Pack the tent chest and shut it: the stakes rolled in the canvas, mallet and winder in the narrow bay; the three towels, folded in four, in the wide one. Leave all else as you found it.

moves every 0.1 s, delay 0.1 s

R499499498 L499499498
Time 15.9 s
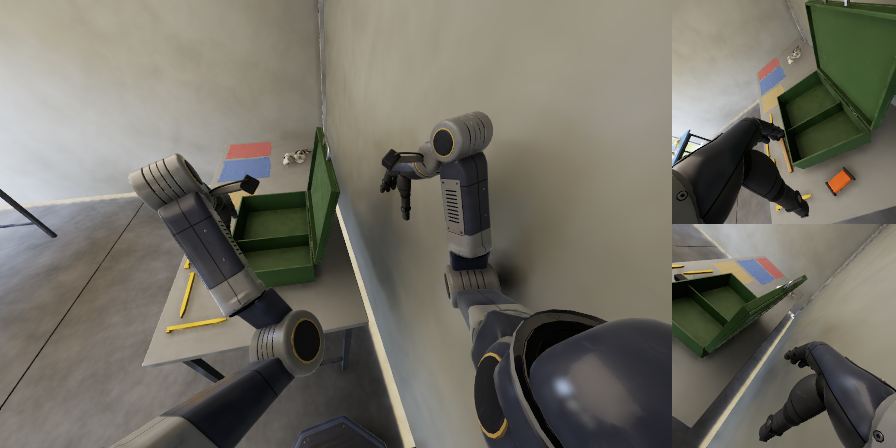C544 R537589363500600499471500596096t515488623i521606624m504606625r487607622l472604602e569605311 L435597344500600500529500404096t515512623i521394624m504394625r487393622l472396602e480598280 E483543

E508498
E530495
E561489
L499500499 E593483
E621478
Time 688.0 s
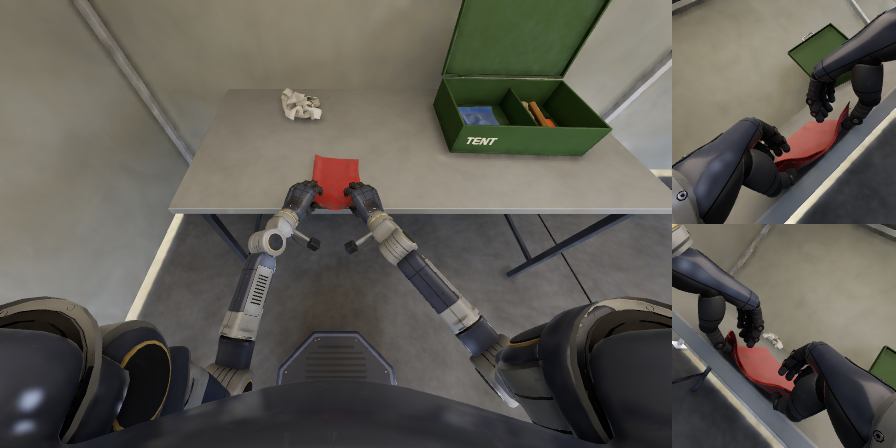C557 R510639358474575560471434570026t515528624i521570625m504568625r487567621l472569609e580627248 L483639360526576560471566430022t516469623i521432625m504430625r487432622l473430609e446633237 E500557

R500501498498500499500t500502500i500496500m500495500 L499502498497500501500i500503501m500504501
R500501499498500499500t500504500i500494500m500495500r500496500l500496500 L499501498498500501500t500497500i500505500m500505500r500505500l500505500
R501501498i500496500m500496500 L499501498499500501500t500497500i500505500m500505500l500503500
R501501498499500499500t500503500i500495500m500495500r500496500l500496500 Lt500499500i500501500m500501500r500504500l500504500
R501501498t500503500i500495500r500497500 L500501498t501493498i500504499m500501499r500504500l500504500
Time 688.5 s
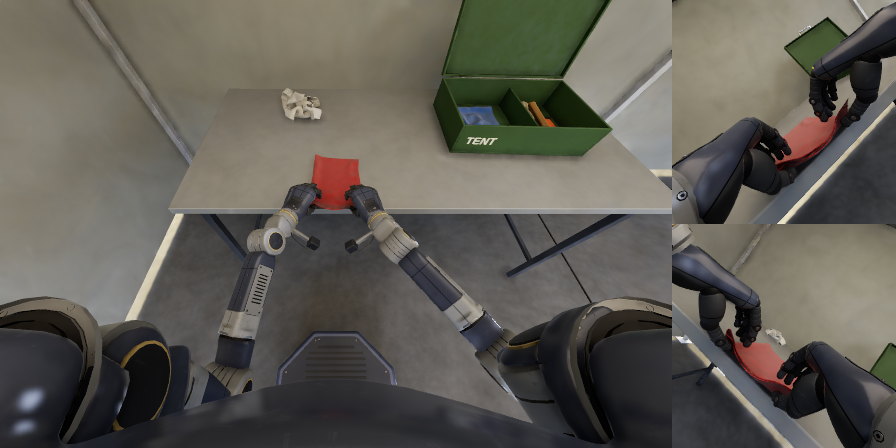C557 R511640357475578558470437572016t515532624i521563625m504562625r487562621l472564609e583626250 L483640359525578558470563428017t515469624i521437625m504437625r487438622l473436609e446633237 E500557

R501501498t500503499i500497499m500499499r500495500l500495500 L499501498499500500500t500496500i500505500m500505500r500504500l500504500
R500501497t499502500i500497500m500497500r500497500l500497500 L499501498m500505500
R500501497499500500500t500501500i500499500m500499500r500495500l500495500 L499500498i500504500r500506500l500505500
Rt500506498i500496499m500498499 L499501497t500497501i500505500m500505500r500506500l500505500
R500501498t500504500i500495500m500495500r500495500l500494500 L499501497500500501500i500505500m500505500r500506499l500505500
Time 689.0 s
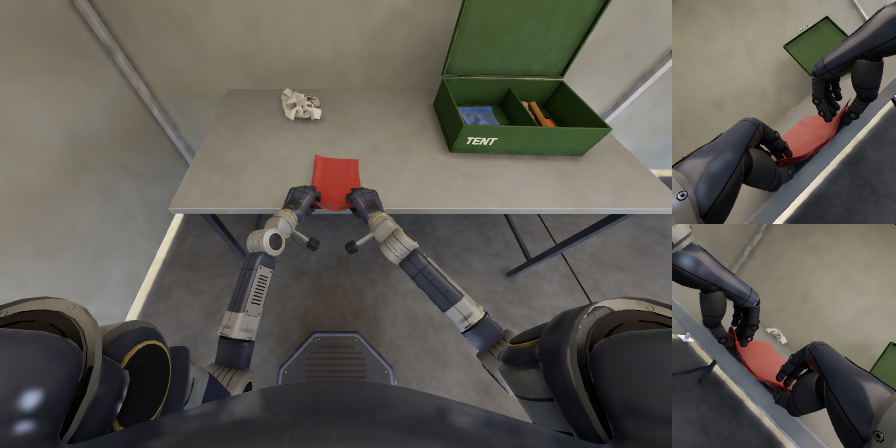C557 R511641357476579557469438572008t515535624i521558625m504558625r487556621l472558609e583625250 L482641358525578557470562428007t515464624i521444625m504442625r487446622l472443609e446633237 E500557

Rm500496501r500495500l500494500 Lt500496500i500505500m500505500r500506499l500505500
R501500498i500497501m500497501r500495500l500494500 Lt499495500i500506500m500505500r500506500l500505500
Rt500503501i500495500m500495500r500495500l501495500 L500500499t499494500i500506499m500505500l500505500
Ri500494500m500494500r500496500 Lt500493500i500507499m500505500
Rt500505500i500493499r500497500 Lt500497499i499504499m500506499
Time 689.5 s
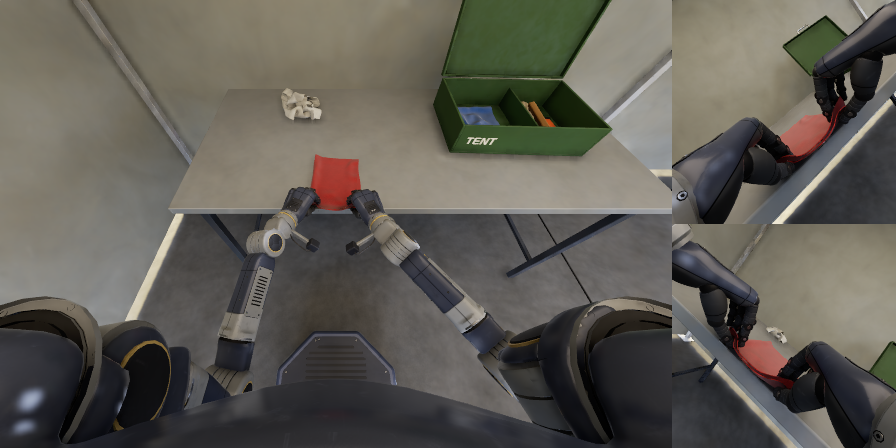C557 R511641356476579557469438572001t515537625i521554626m504552626r487549622l472550610e583626249 L482641358524579557469562428000t515461626i522447627m504447627r487453622l472450609e446633236 E500557

Rt500508499i500493498m500494499 Lt500490497i499508498m500504498
Rt500510497m500496498 Lt501482494i498512496m500506497
Rt501518494i499491497m500494497 Lt502475491i498515495m501507496
Rt502525491i498487495m501493496
Rt502526490
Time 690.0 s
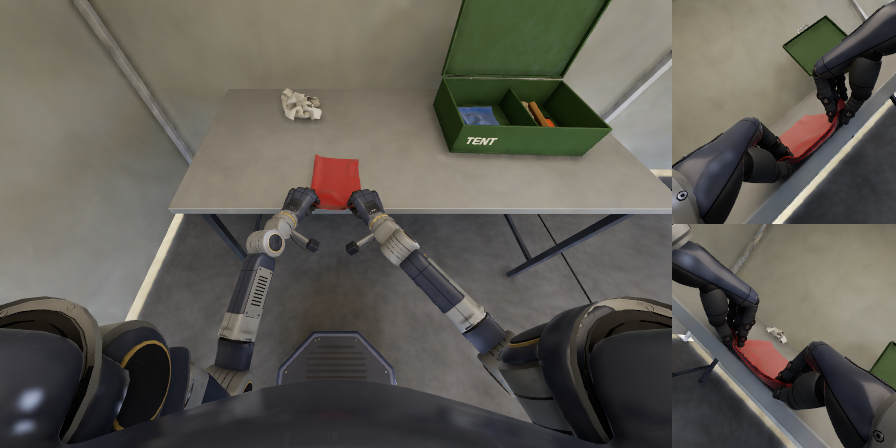C557 R511641356475579557469438572000t515537626i521551626m504550627r487547622l473549610e583625249 L482641358524579557469562428000t515461626i520447626m505448627r487453622l472451609e446633236 E500557

hold
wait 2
R500497497 L499497497
R500493495501500499500 L499494494501500500500
R500490493502500499500m500492496 L499490492
R501489491502500500500 L499488490502500500500
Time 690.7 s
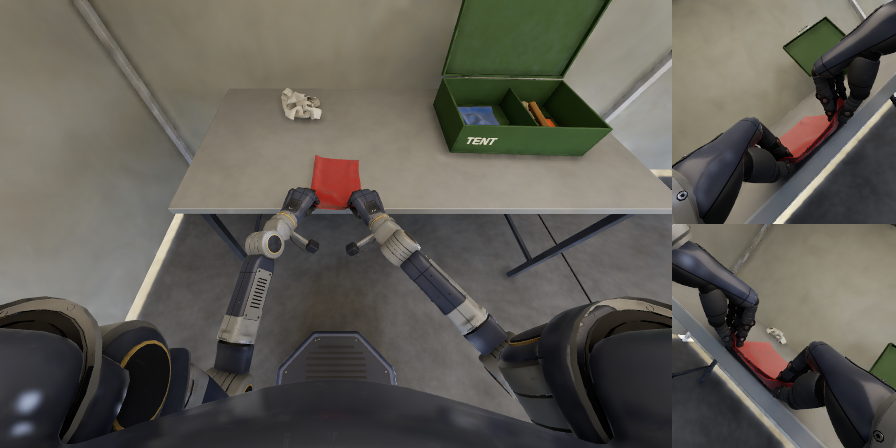C557 R511639355476578558469437572000t515537626i521552626m504550627r487547622l473549610e584625248 L482639356524578557469562428000t515461626i520447626m505448627r487453622l472451609e446632234 E500557

R501488490 L499488489
R501488490501500500500e507497497 L499488489502500500500
R500488490m502493496e506497498 L499488489
R500489490e505497497 L499488489
R500489489e506497497 L499489489
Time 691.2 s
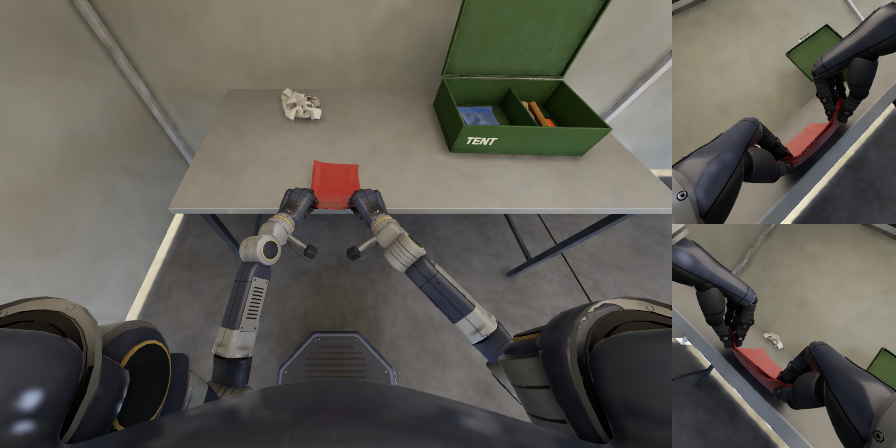C557 R511633350476577559469436570000t515537626i521552626m503550626r487547622l473549610e586625246 L482633351524577559469564430000t515461626i520447626m505448627r487453622l472451609e447632230 E500557

R501488488e506497497 L499488488
R500488487e506497497 L499488487
R500488487e506497497 L499488487
R500488487e506497496 L499488487
R500488486e506496496 L499488486
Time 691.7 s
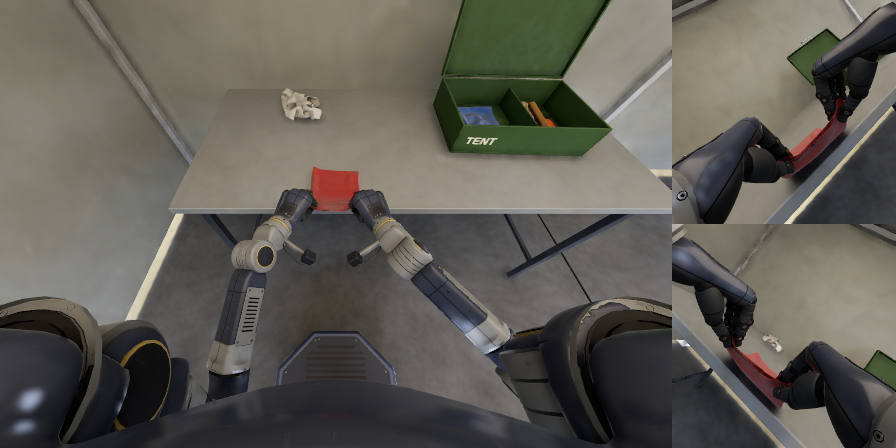C557 R511627343476577559469436570000t515537626i521552626m504550626r487547622l473549610e589623244 L482627344524577559469564430000t515461626i520447626m505448627r487453622l472451609e448631224 E500557

R501489487e506496496 L500489487
R501490488e505497497 L500490488
R500491488e505498497 L499490489
R500492489e504498498 L499492490
R500493491e503498498 L499493492
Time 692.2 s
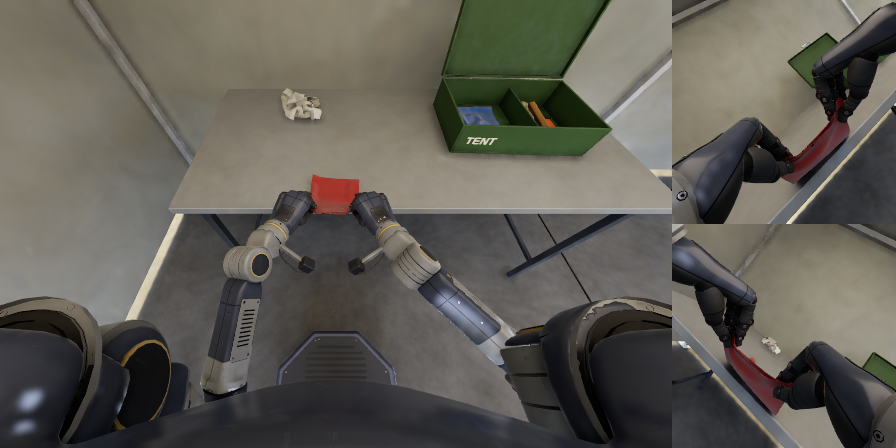C557 R512621337476577559469436570000t515537626i521552626m504550626r487547622l473549610e592621242 L482621338524577559469564430000t515461626i520447626m505448627r487453622l472451609e449629220 E500557

R500495493e502498499 L499495493
Re502498499 L499497496
R500499498 L499499498
hold
hold
hold
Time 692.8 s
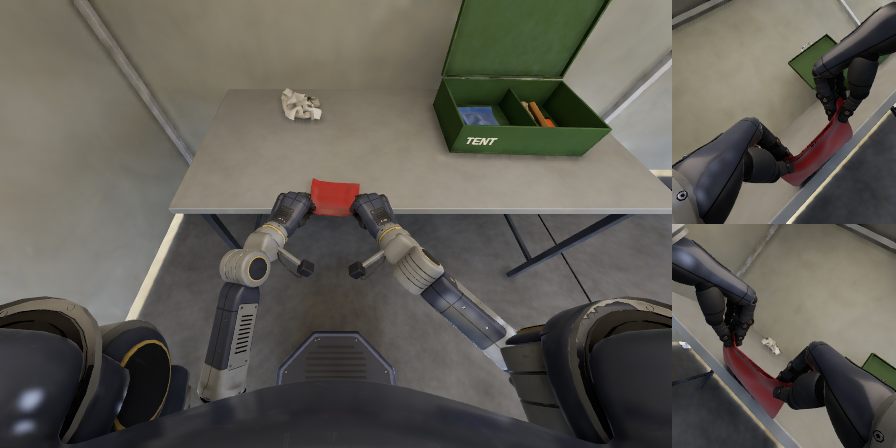C557 R512620335476577559469436571000t515537626i521552626m504550626r487547622l473549610e592621241 L482620336524577559469564430000t515461626i520447626m505448627r487453622l472451609e450629218 E500557

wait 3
R500499496 L499500497
R500499492 L499499494
R500499491e505497497 L499498492
R500498492e506496500 L499498493
R500498496e505497503 L499498497499500500500
R500497501498500500500 L499497502498500500500
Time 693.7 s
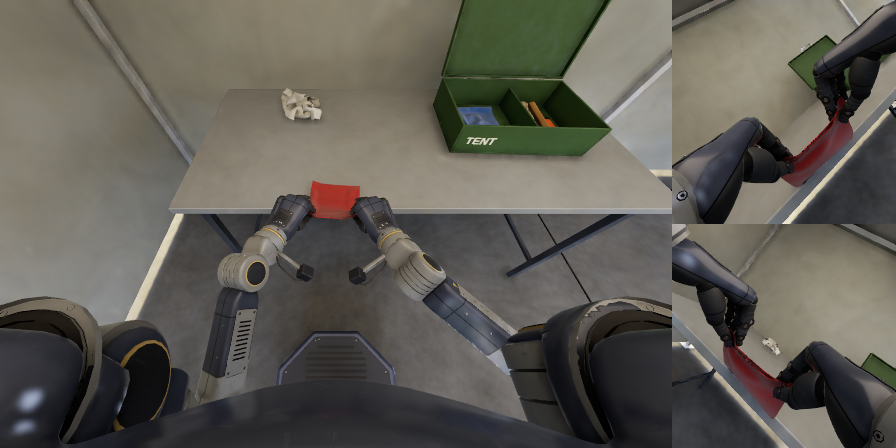C557 R512620332476577559469436570000t515537626i521552626m504550626r487547622l473549610e594620240 L482620334524577559469564430000t515461626i520447626m505448627r487453622l472451609e450628216 E500557

R500494509495500500500 L500494509495500500500
R500491515492500499500 L500491516492500500500
R500491520489500499500 L499491521489500500500
R500492522487500500500 L499492522487500500500
R500494521487500500500 L498494521487500500500
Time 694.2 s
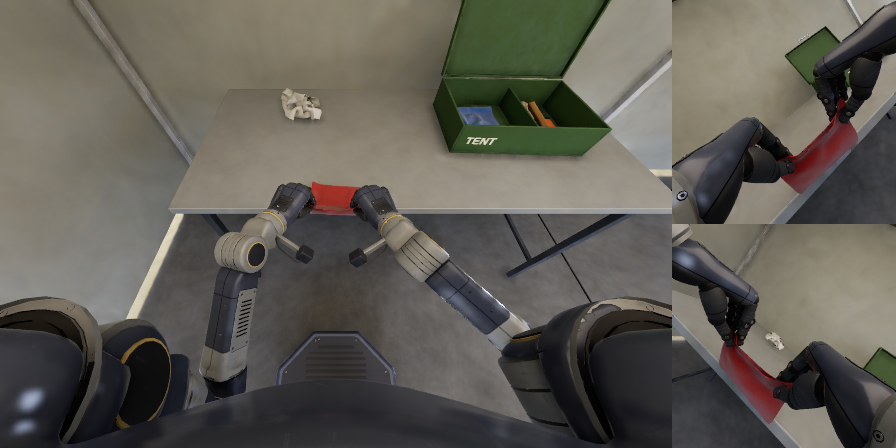C557 R512617339476585548469447579000t515537626i521552626m504550626r487547622l473549610e592620257 L482617340524584548469553421000t515461626i520447626m505448627r487453622l472451609e445633238 E500557

R500496519487500500500 L499497520487500500500
R500498519487500500500 L499498519486500501500
R500499519486501500500 L499499518485500501500
R500500518486501500500 L499500518485500500500
R500501517487500500500 L499501517486500500500
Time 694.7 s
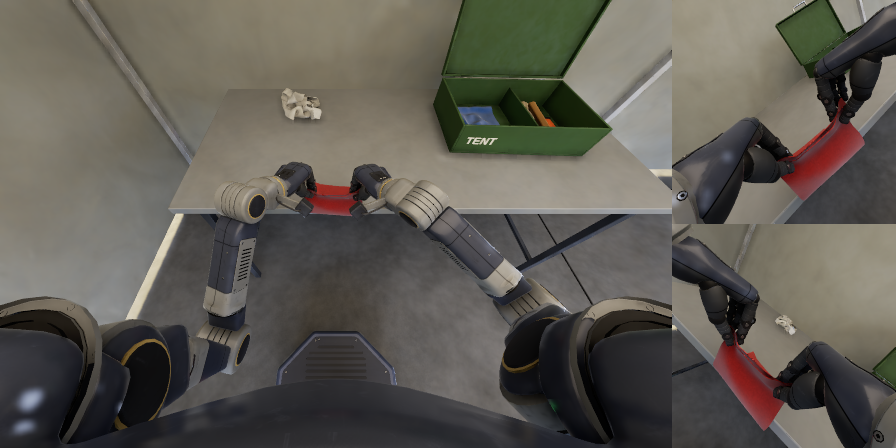C557 R512616348476594524469469590000t515538626i521552626m504550626r487547622l473549610e592610277 L482616350524594524469531410000t515461626i520447626m505448627r487453622l472451609e440629265 E500557

R500505516487500500500 L499505516487500500500
R500509515487500500500 L499509515488500500500
R500512515488500500500 L499512515488500500500
R500514515489500501500 L499514514488500500500
R500515513489500501500 L499515514489500500500
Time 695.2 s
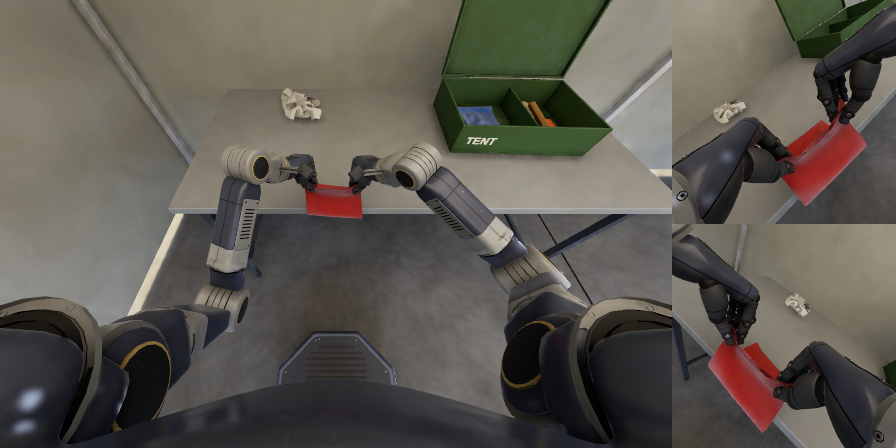C557 R511621356476597501469491595000t515538626i521552626m504550626r487547622l473549610e590604288 L482621358524597501469509405000t515461626i520447626m505448627r487453622l472451609e438623278 E500557

R501514513490500500500 L499514513490500500500
R501513513491500500500 L499513512491500501500
R501512513492501500500 L499512513492499501500
R500512512492500500500 L499511513493499500500
R500512512493500500500 L499511513493500500500
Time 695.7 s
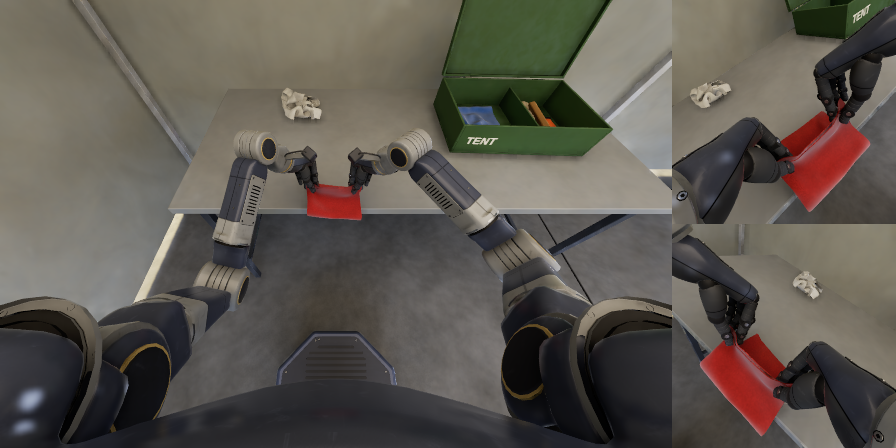C557 R511628363476596484469508595000t515538626i521552626m504550626r487547622l473549610e586600294 L482629364524596484469492405000t515461626i520447626m505448627r487453622l472451609e439618286 E500557

R501511512494500500500e492491512 L499511512493500500500
R501510511494500500500 L499510511494500500500
R501508509495500500500 L499507508496500500500
R500506506497500500500 L499505506497500500500
R500503502
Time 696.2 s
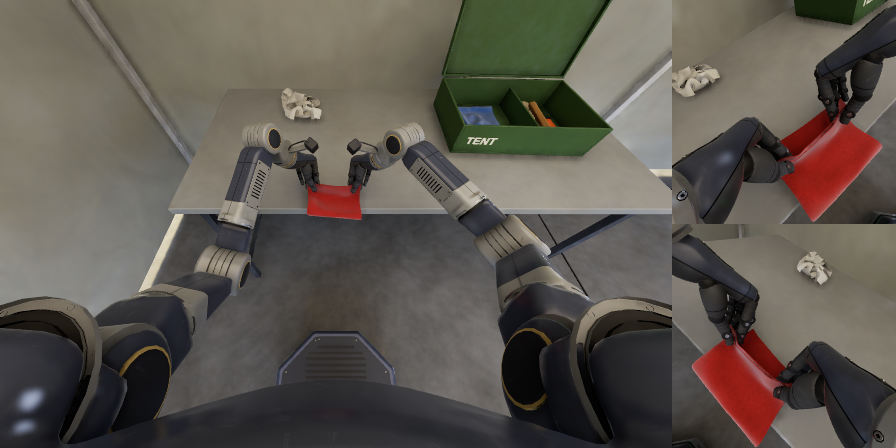C557 R512633368476593474469518593000t515538626i521552626m504550626r487547622l473549610e582597298 L482634369524593474469482407000t515461626i520447626m505448626r487453622l472451609e439614291 E500557

hold
R501500499
hold
L499500500
R501501501 L499501502
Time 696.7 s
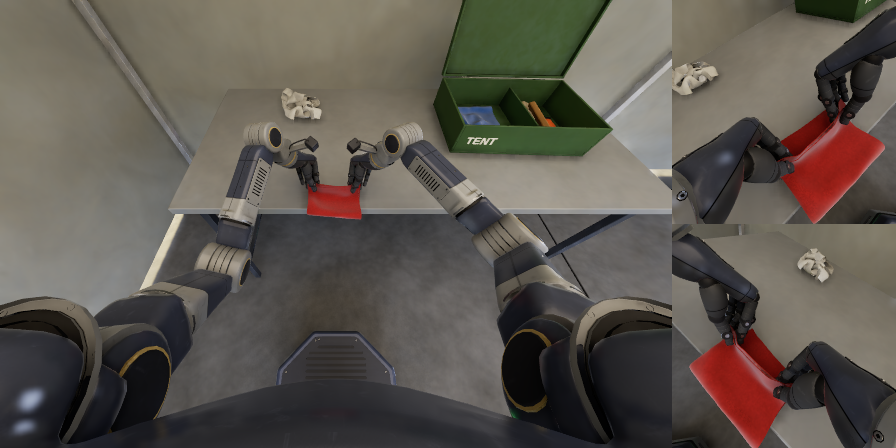C557 R511634368476593473469519593000t515538626i521552626m504550626r487547622l473549610e582597298 L482635370524593472469480407000t515461626i520447626m505448626r487453622l472451609e440613292 E500557

R501502502499500500500 L500501503499500500500
R501503502498500500500 L500501504
R502503503 L500503505499500500500
R502504504498500499500 L500503506498500500500
R502504504 L500503507498500500500
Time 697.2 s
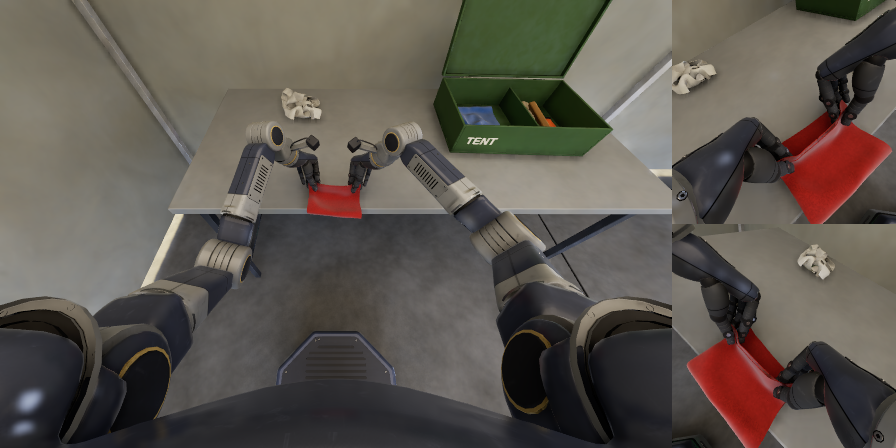C557 R512636370476592470469522593000t515538626i521552626m504550626r487547622l473549610e580596300 L482636372524592470469478407000t515461626i520447626m505448626r487453622l472451609e440611294 E500557

R502504504498500500500 L500503507498500500500
R502504504 L500504507
R502504503498500500500 L500503507499500500500
R502504503 L500503505498500500500
R502503503499500500500 L499502504
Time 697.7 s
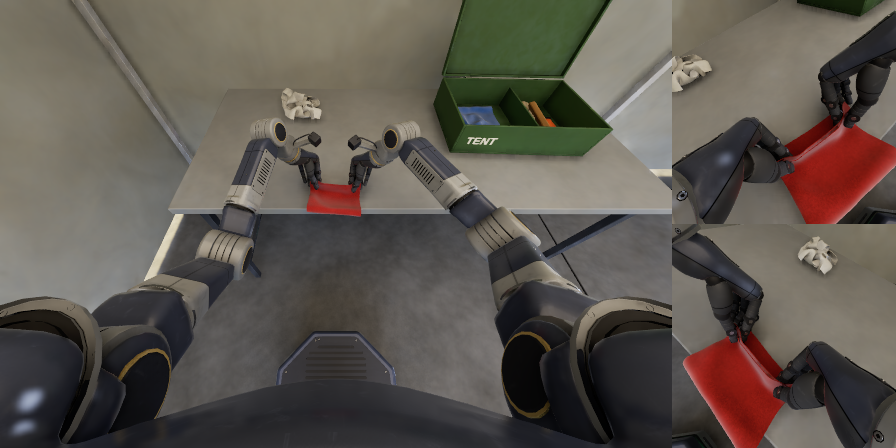C557 R513638372476591467469525592000t515538626i521552626m504550626r487547622l473549610e578595301 L483638376524591467469475408000t515461626i520447626m505448626r487453622l472451609e442607297 E500557

R501502502499500500500 L499501504
hold
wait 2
Rt502522492i499488496m500494497r500501500l500501500 L499499500t502478491i500513495m500506496r500499500
R501500500t501514495i500493497m500498497r500503500l499503500 L499499501t501486495i500508497m500503497r500496500l500497500
R500500502t500502498i501505500m500505499r500510501l499507500 L499499502t501499498i501497500m499496499r500489501l502495499
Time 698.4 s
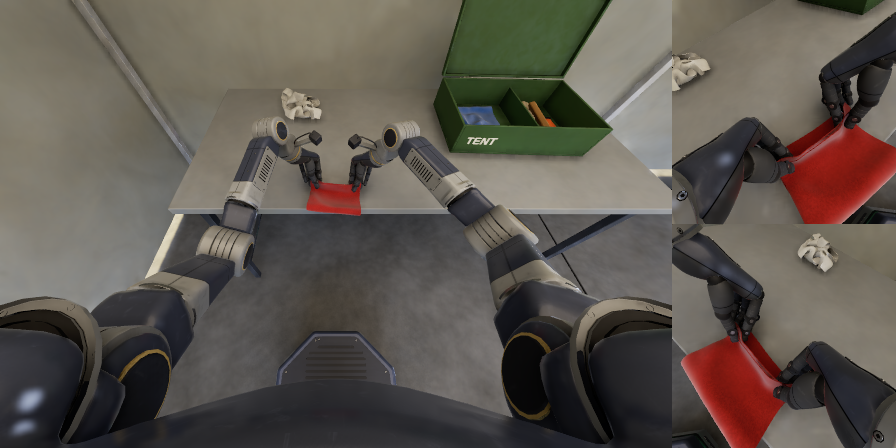C557 R513639373476591467469525592000t515537626i521552626m503550626r487548622l473550610e578595302 L483639377524591466469474408000t515462626i521448626m505448626r487452622l472450609e442606298 E500557

R500500502t500502499i500502499m501504499r500507500l500505500 L499499503t500499499i500498500m499498500r500493500l500494500
R500500502t500496499i500511500m501510500r500508500l500509500 L500499503t500505498i500490499m500492499r500490500l500490500
R499500502t500499499i500505498m500504500r500503500l500505500 L501499502t500500499i500492499m500497500r500498499l499495501
R498499503t500493499i500510498m500507500r500508500l501507500 L501499502t500506499i500487497m500493500r500493500l499491500
R498499502t500497500i500503500m500502500r500505500l500505500 L501499502t500503500i500495499m500497500r500497500l500496500
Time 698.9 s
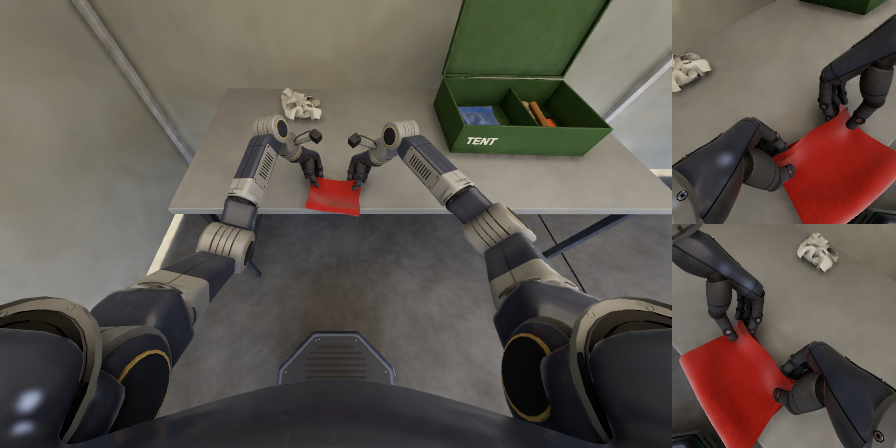C557 R513639375476591466469526592009t515536624i521560625m504559625r487557622l472559609e577594302 L483639379524591466469474408008t515464624i521441625m504442625r487442622l472440609e442605299 E500557

R499499502t500494500i500505500m500506500r500507500l500507500 L501499502t500507500i500495500m500494500r500493500l500493500
R499499502t500495501i500503501m500505500r500505500l500506500 L501499502i500498501m500495500r500495500l501495500
R499499503t500494500i500504500m500506500r500505500l500506500 L501499503500500500500t500506500i500496501m500494500r500494500l500494500
R499499503 L501499503t500504500i500496501r500496500l500496500
R499499502t500496500i500503500m500504500r500504500l500504500 L501499502t500504500i500496500m500496500r500496500l500496500
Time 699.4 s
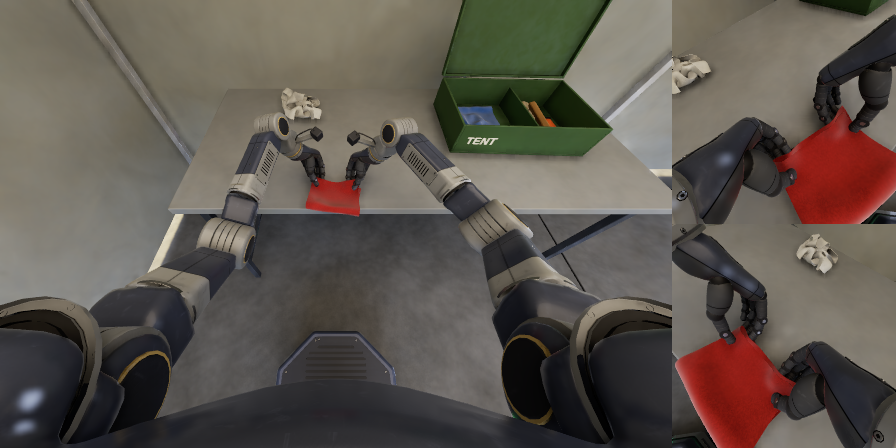C557 R512639377476591466469526592025t515527624i521567625m504567625r487567622l473569610e575593304 L484639381524591466469474409025t515473624i521433625m504433625r487433622l472431609e443603301 E500557

R499498502t500497500i500503500l500503500 L501498502t500504500i500497500m500496500r500496500l500496500
R499494502t500497500i500503500m500503500r500503500l500503500 L500494502
R499490501t500497500i500503500m500503500r500503500l500503500 L500490501t500503500i500497500m500497500r500497500l500497500
R499485501 L500485501
R499481501t500498500i500502500r500502500l500502500 L500481501t500502500
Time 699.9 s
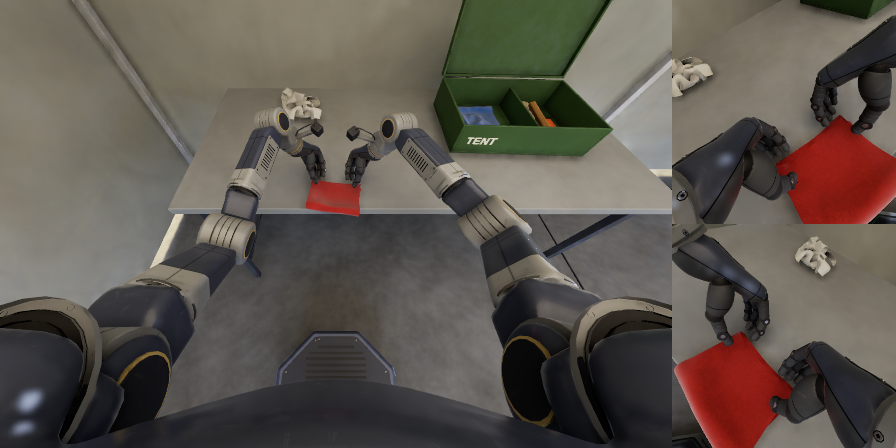C557 R512636378476591466469525592033t515523624i521571625m504571625r487571622l473573610e574592305 L484636382524591466469474409033t515477624i521429625m504429625r487428622l472426609e444601302 E500557

R500481501 L500481501l500499500
R500485501 L500485500
R500491500 L500491500
hold
hold
